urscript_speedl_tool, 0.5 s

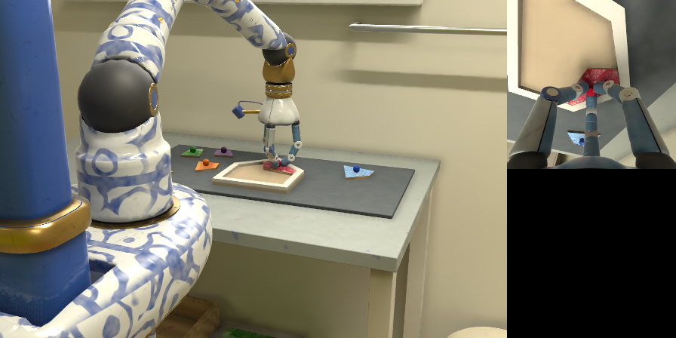R 52 424 1348, -1 100 -2, 47 2 88, 9, tips 0 -13 146, 10 6 146, -11 6 146. Base. Camera 1240, 0 31 95, 100 1 0

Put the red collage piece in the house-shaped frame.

speedl(in_tool([0.000, 0.000, 0.000, 0.00, 0.00, 0.00]), a=5)
rq_move(229)
set_thumb([0.000, -0.036, 0.016])
set_index([0.039, 0.022, 0.024])
set_middle([-0.042, 0.024, 0.023])
set_base([0.000, 0.000, 0.000])
